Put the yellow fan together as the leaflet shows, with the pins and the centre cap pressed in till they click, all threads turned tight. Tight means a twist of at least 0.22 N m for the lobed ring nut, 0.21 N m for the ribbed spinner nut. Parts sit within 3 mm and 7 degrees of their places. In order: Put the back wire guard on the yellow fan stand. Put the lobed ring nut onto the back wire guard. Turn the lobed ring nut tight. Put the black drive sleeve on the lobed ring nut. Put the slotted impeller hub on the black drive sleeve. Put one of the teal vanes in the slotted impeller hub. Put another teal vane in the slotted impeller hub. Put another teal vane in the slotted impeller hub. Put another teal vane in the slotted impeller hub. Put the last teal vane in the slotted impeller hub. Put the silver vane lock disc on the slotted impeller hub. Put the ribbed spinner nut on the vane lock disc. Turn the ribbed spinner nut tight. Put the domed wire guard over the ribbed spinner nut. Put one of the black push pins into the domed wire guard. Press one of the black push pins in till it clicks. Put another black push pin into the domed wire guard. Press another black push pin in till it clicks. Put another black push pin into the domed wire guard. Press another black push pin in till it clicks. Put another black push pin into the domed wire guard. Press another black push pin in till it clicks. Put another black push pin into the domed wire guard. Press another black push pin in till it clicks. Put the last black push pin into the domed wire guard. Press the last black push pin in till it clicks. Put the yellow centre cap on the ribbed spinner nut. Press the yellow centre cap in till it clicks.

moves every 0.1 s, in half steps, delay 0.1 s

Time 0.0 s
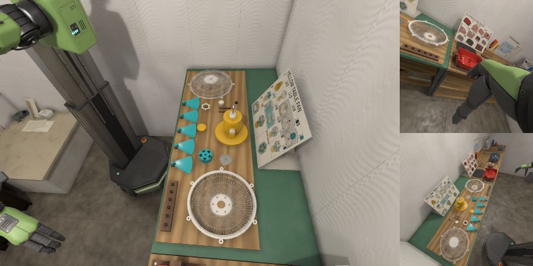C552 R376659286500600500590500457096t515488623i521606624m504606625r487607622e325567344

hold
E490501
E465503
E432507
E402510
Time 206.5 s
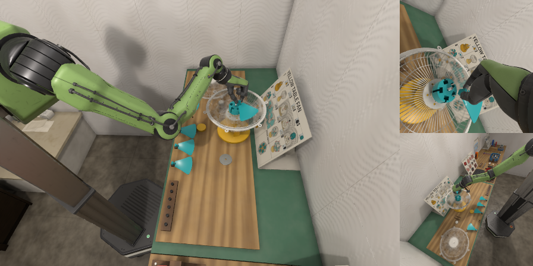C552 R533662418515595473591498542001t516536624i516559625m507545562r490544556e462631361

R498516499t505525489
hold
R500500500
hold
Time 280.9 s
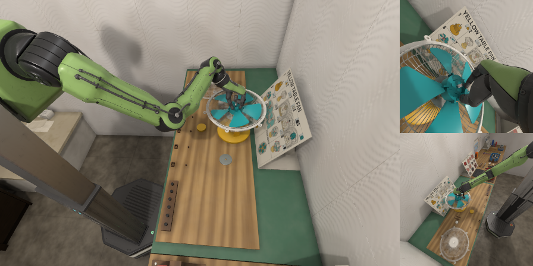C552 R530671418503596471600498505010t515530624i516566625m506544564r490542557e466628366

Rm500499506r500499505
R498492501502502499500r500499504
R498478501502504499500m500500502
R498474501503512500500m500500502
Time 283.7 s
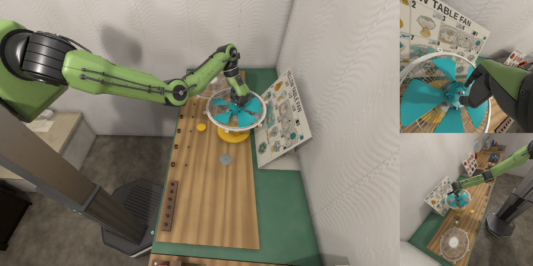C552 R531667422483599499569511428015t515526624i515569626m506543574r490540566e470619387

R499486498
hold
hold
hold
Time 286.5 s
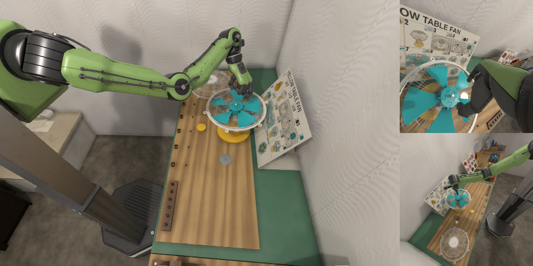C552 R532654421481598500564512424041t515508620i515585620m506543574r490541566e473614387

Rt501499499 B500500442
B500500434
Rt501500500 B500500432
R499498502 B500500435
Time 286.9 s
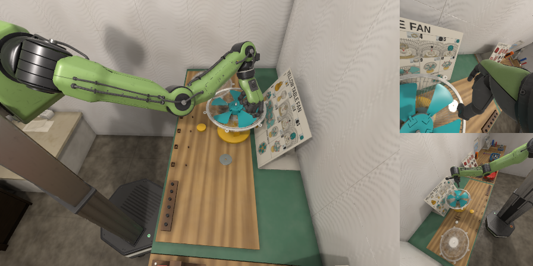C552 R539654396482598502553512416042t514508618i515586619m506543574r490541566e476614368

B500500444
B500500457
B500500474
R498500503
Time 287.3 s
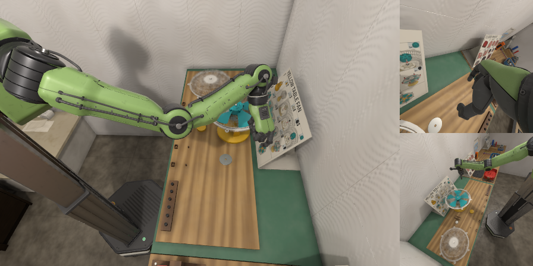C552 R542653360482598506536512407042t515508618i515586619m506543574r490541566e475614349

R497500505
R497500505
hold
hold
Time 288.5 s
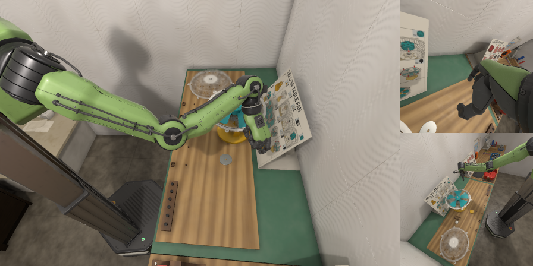C552 R539662360483599500553509416042t515508618i515586619m506543574r490541566e470621344

R485548514498466496500
R482548515499466497500
R482548515499466497500
R480548514500466496500
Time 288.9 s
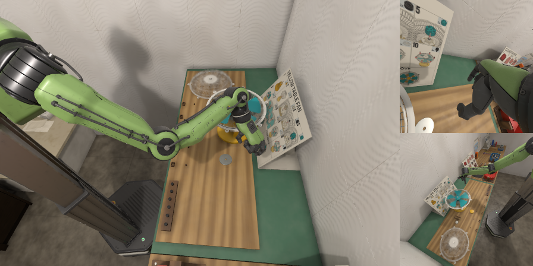C552 R536673363486599495572507431042t515508618i515586619m506543574r490541566e463628339

R480546514500466496500
R479546513500466496500
R479546513501468494500
R476546514503468495500
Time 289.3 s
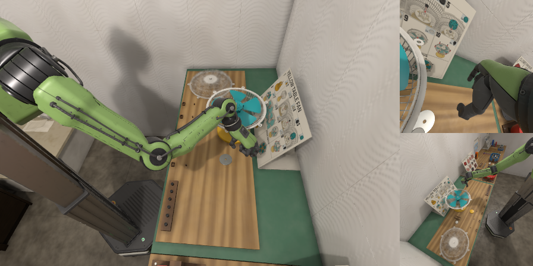C552 R532683365490599491588504452042t515508618i515586619m506543574r490541566e456633334

R473546515503466495500
R473544515503466495500
R471546514503466495500
R469548514506466494500
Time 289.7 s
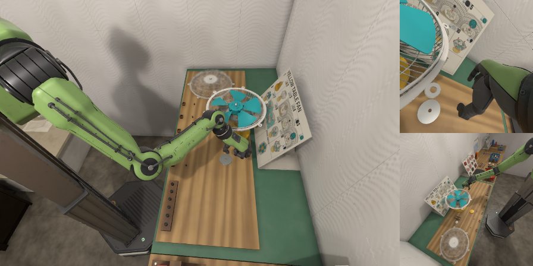C552 R527693368496600491597501475042t515508618i515586619m506543574r490541566e449637328

R467552518507468495500
R466558522508472498500
R469562526510478499500
R477552524508488502500
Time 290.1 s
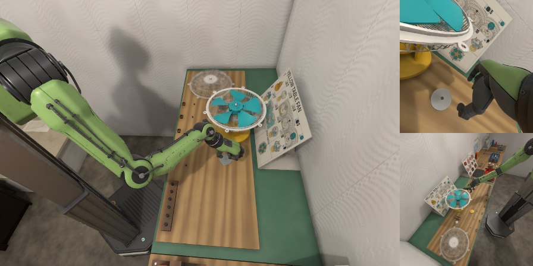C552 R520704371501600496600499498042t515508618i515586619m506543574r490541566e441641324

R487534518505496503500
R496516511
R498506503
hold
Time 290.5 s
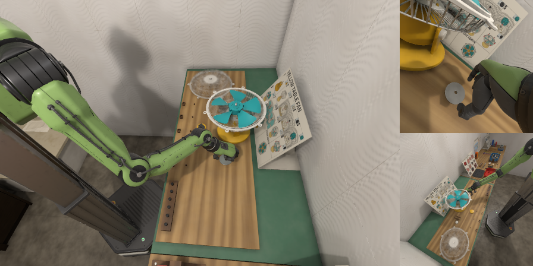C552 R517712375500600500600500504042t515508618i515586619m506543574r490541566e438643327

hold
R500512504500496500500
R501524510500492500500
R501530514500490500500
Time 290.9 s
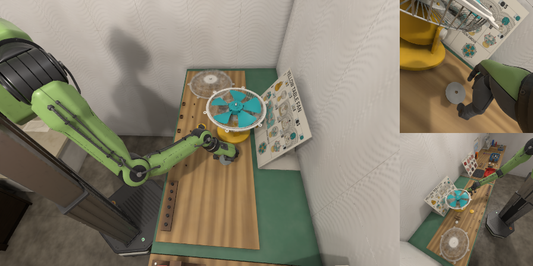C552 R517713376500600500600500505042t515508618i515586619m506543574r490541566e438643327

R504530514500490500500
R502526508500492500500
R500520504500494500500
hold
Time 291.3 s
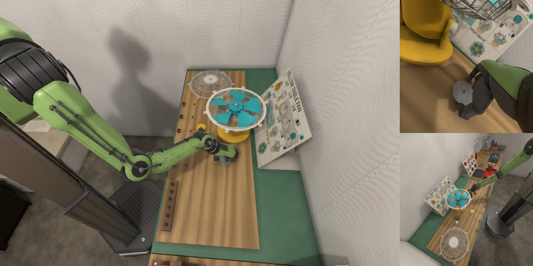C552 R517719378500600500599500512042t515508618i515586619m506543574r490541566e438644332

hold
R502506497t502499500
hold
Rt502502497i500495494
R502508497t502505493i500495493
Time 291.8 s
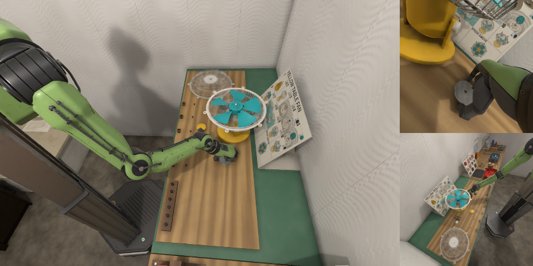C552 R517720379500600500599500513042t513508618i515586619m506543574r490541566e439644333

R504510498t502505492i500495492
R505508499t501505493i501497494
R503504499t500506500i501494499
R501502498t500504502i501496501m500500498r500500498
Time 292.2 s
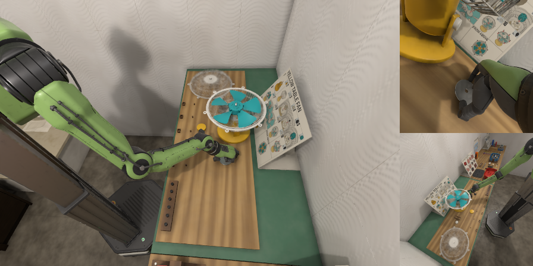C552 R517722379499600500599501513034t515513610i515580610m506543574r490541566e439645334

R498504499500498500500t500506500i500494499
Ri501494497m500500497r500500497
R499506497500500500500t501507498i501492497m500500497
Rr500500498
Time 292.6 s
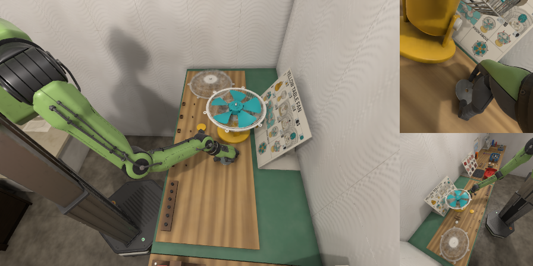C552 R518722379500600500599500514033t515514611i515580610m506543572r490541564e439644334

R499504497t501509499i501491498m500501498r500500498
Rm500501498
Rt501510499i501490498r500501498
Rt501511498i501489497m500500498
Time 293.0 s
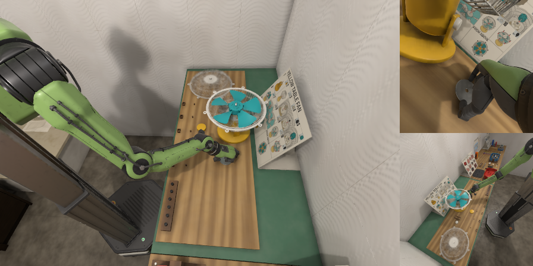C552 R518722379500600500599500514034t515513610i515580610m506544569r490541561e439644334

Rt501512498r500501498
Ri502488497m500500498
R499498497t502513498i502487497
R498492496500502500500t502514498i502486497m500500498r500500499
R499484497t502515497i502486496r500500498
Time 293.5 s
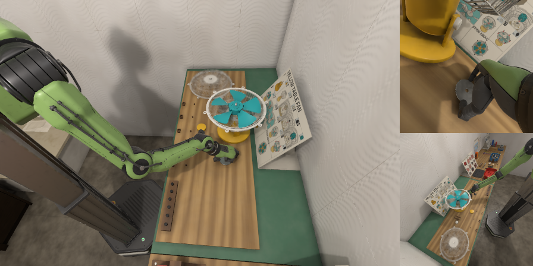C552 R517722378500600500599500513034t515513610i516580610m506544566r490542559e439645334

R498478496500504500500t502516497i502485496
R497470494500508500500
R495464488500510500500t502518496i502484495m500501499r500501499
R495468488500510500500
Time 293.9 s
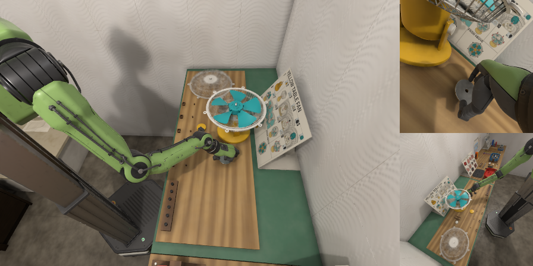C552 R517716377500600500600500509034t515513610i515580610m506544565r490542557e438644330

R497476489500508500500t502519496i502483495m500501498
R499486495
hold
hold
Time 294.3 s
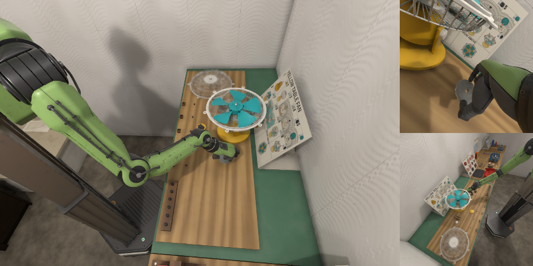C552 R517712375500600500600500505034t515513610i515580610m506545563r490543557e438643326

hold
hold
R504484493497500498500
R510466487493500496500
R516442479490498494500
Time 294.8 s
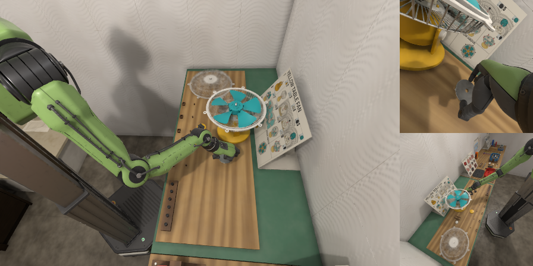C552 R517710374501600499600499505034t515513611i515580610m506545563r490543557e438643326

R518424476486498492500
R522410482483498493500
R523404492482496492500
R525400505483496493500t503520495r499500499
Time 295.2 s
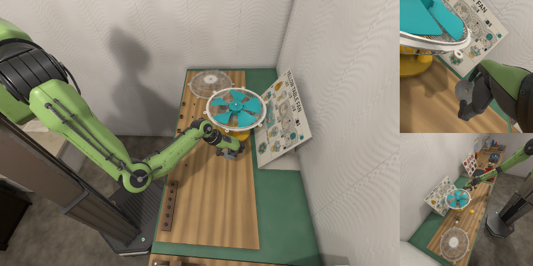C552 R521696370506599490600495506034t515513611i515580610m506545563r490543557e442639320

R522402517488496493500
R522408538494496494500
R520420558501496498500
R516438576506496501500i503482494
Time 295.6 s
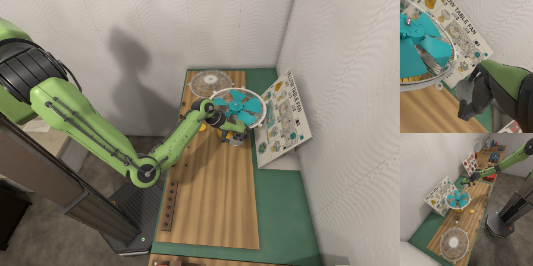C552 R527673375512598482599490510034t515513610i515580610m506545563r489543556e449635322

R514454589511496504500
R512462595513494505500
R510468596515494506500
R508472599514492508500
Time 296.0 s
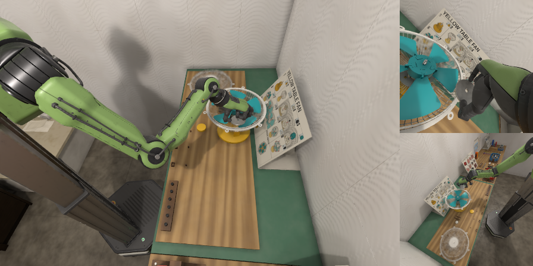C552 R529663394509599490599492513034t515513610i515580610m506545563r489543556e454636338

R505476600511490509500
R505486600510488510500
R504498594508486509500
R501518567506488506500
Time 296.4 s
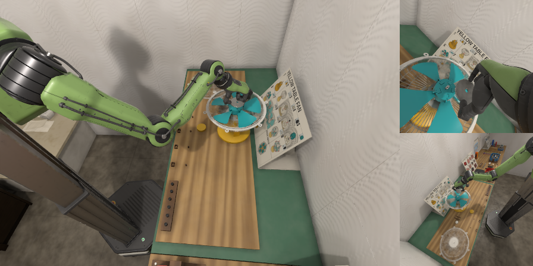C552 R530659416502600499598498520034t515513610i515580610m506545563r489543556e456634358

R501536535503492502500
R500538512502496501500
R499528502
R498516499
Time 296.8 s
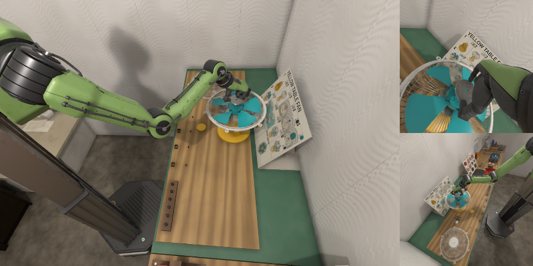C552 R530665423500600501597500525034t515513610i515580610m506545563r489543556e455633365

hold
R499500502
hold
R500500500500498500500
R500506500498496499500
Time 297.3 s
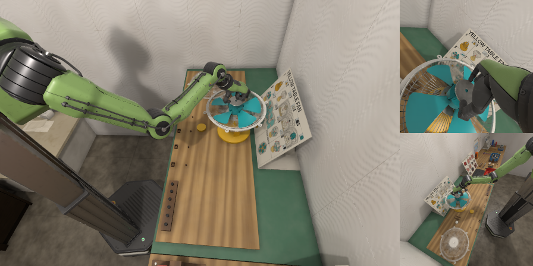C552 R530667423500600501597500525034t515513610i515580610m506545563r489543556e455634365

R501510503499496497500
R501512503
R499510502500498500500
R500510500
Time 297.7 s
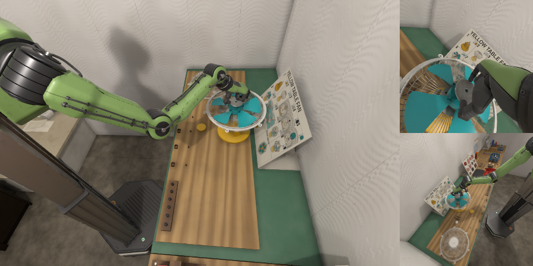C552 R531669423501600501596499528034t515513610i515580610m506545563r489543556e454634365

R500510500
R500508500
R500506500
hold
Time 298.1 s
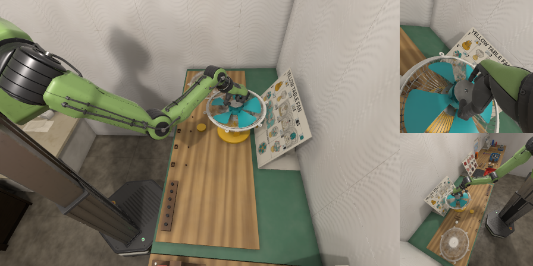C552 R531671423501600500596499528034t516514611i516580610m506545563r489543556e454634365

hold
hold
R499494502
R499488502
R499482502
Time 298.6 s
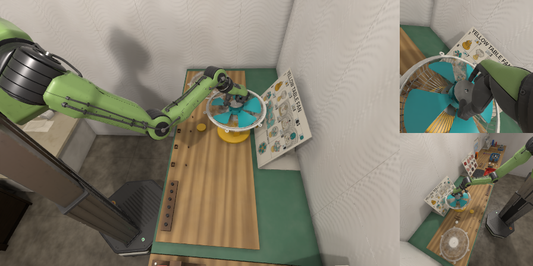C552 R531671423501600500596499528034t516514611i516580610m506545563r489543556e454634365

R500480500
R500484500
R500488500500502500500
hold
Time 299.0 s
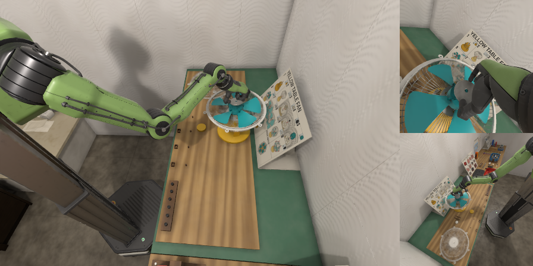C552 R531668423501600500596499528034t516514611i516580610m506545563r489543556e455634365

R500498500500500500500
hold
hold
R498500499503504502500
R499502497505510503500
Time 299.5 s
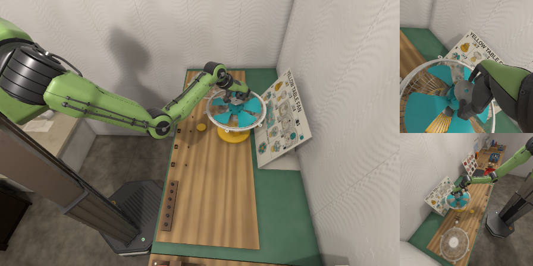C552 R531667423501600500596499528034t516514611i516580610m506545563r489543556e455633365

R499504497508512502500
R501504498510514503500
R501502498510516503500
R501502498510518503500
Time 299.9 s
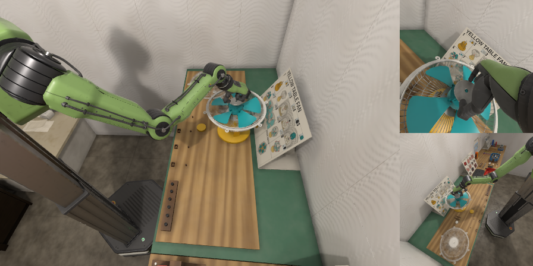C552 R531668423499600506598500519034t516514611i516580610m506545563r489543556e455634365

R501504498511518504500
R501504498511518504500
R502502497510516503500
R502502497510516503500
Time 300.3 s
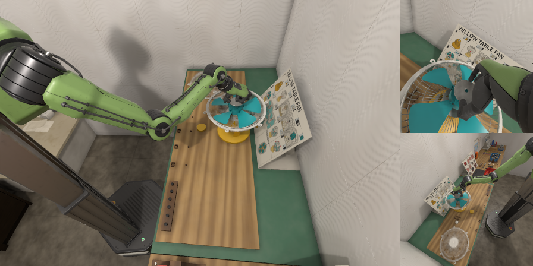C552 R531668423497599514600502506034t516514611i516580610m506545563r489543556e455634364

R501502498508514502500
R500504500506510501500
R500506500504506500500
R500508500
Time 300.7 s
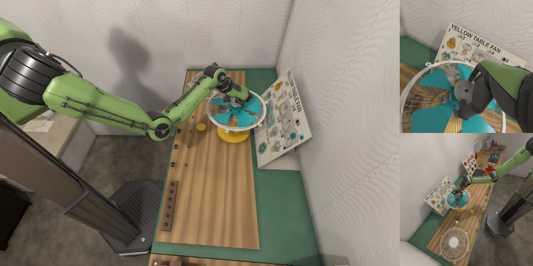C552 R531669423497598520600504497034t516514611i516580610m506545563r489543556e454634363

R500508500500500500500
R500510500i502482496
R500512500
R502510501
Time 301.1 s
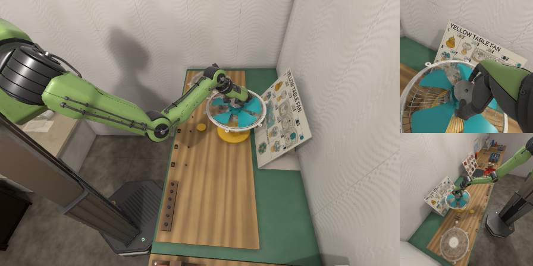C552 R531670423497598521600504496034t517514611i516580610m506545563r489543556e454635363

Rt501520494i503481494
R500502500t500522493i503480493
hold
hold
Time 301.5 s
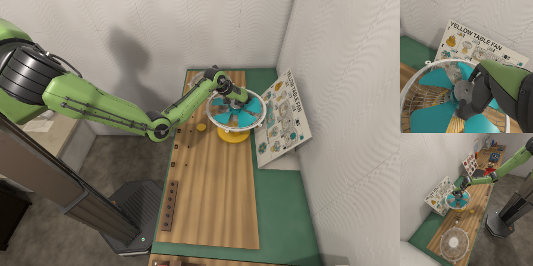C552 R531672423497598521600504496034t517514610i515579611m506545563r489543556e454635363

R500506500500498500500
R501512498
R503514499
R503512499
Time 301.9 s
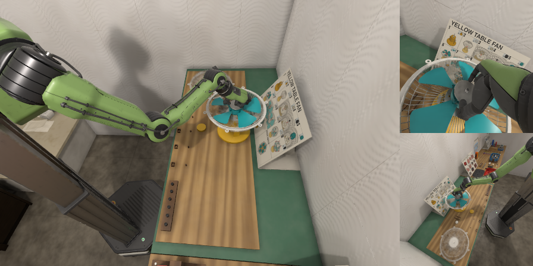C552 R531673423497598521600504497034t516514610i515579611m506545563r489543556e454635363

hold
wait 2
Rt500517496i502485496
Rt500506499i501495499
Rt500499501i500501501
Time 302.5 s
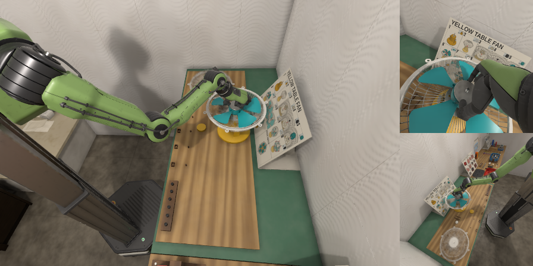C552 R531674423497598521600504497034t516513610i515579611m506545563r489543556e454635363

Rt500498504i500502504
Rt499496506i499504506
Rt500496508i500504508
Rt498497507i500507509m500499505r500498504
